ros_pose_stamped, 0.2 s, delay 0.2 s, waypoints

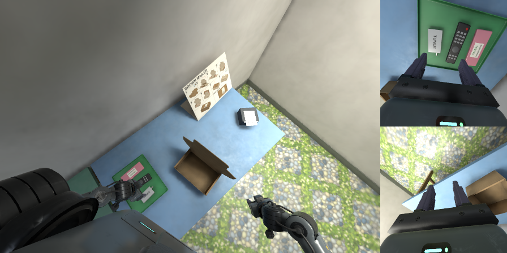R 291 -292 1009, 18 -1 -98, -69 71 -13, 44. L 38 256 942, 0 0 -100, 34 94 0, 78. Base. Camera 208 27 1811, 31 18 -93, 49 -87 0
right_pose: {position: {x: 0.2914, y: -0.2917, z: 1.0087}, orientation: {x: -0.380, y: 0.921, z: -0.036, w: 0.080}}
right_gripper: {position: 0.0444}
left_pose: {position: {x: 0.0380, y: 0.2564, z: 0.9420}, orientation: {x: -0.170, y: -0.985, z: 0.000, w: 0.002}}
left_gripper: {position: 0.0781}
base: {forward: 0.0000, left: 0.0000, turn_left: 0.000}

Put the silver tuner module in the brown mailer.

right_pose: {position: {x: 0.2921, y: -0.2908, z: 1.0082}, orientation: {x: -0.380, y: 0.921, z: -0.036, w: 0.080}}
left_pose: {position: {x: 0.0389, y: 0.2579, z: 0.9422}, orientation: {x: -0.170, y: -0.985, z: -0.002, w: 0.002}}
base: {forward: -0.0101, left: -0.0335, turn_left: 0.051}
